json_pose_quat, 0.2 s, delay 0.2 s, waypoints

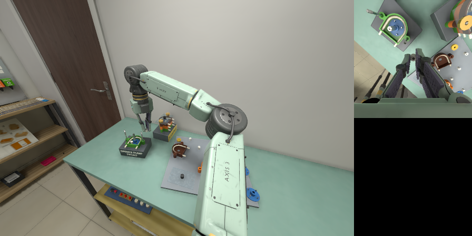R 619 352 977, 0 0 -100, 82 -58 0, 11. Base. Camera 239 34 1314, 79 32 -52, 37 -93 0
{"arm": {"position": [0.619, 0.352, 0.977], "rotation": [0.001, 0.888, 0.459, -0.003], "gripper": 0.011}, "base": [0.000, 0.000, 0.000]}

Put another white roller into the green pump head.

{"arm": {"position": [0.619, 0.434, 0.976], "rotation": [0.002, 0.821, 0.571, 0.002], "gripper": 0.009}, "base": [-0.001, 0.000, 0.000]}
